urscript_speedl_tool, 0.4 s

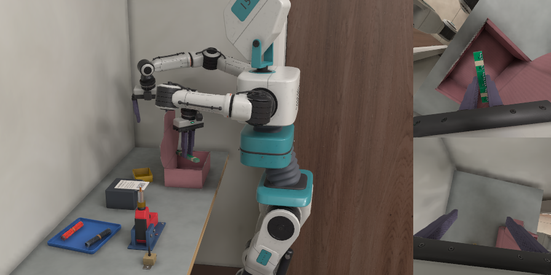R -248 547 2037, 7 96 26, 99 -4 -11, 128. L -85 651 1847, -6 100 7, -77 0 -64, 19. Base. Camera 757, 0 30 95, 100 0 0

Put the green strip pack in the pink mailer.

speedl(in_tool([0.000, 0.000, 0.000, 0.00, 0.00, 0.00]), a=5) # right
rq_move(0) # right
speedl(in_tool([0.015, 0.000, 0.139, 0.00, 0.00, 0.00]), a=5) # left
rq_move(233) # left
set_base([0.000, 0.000, 0.000])
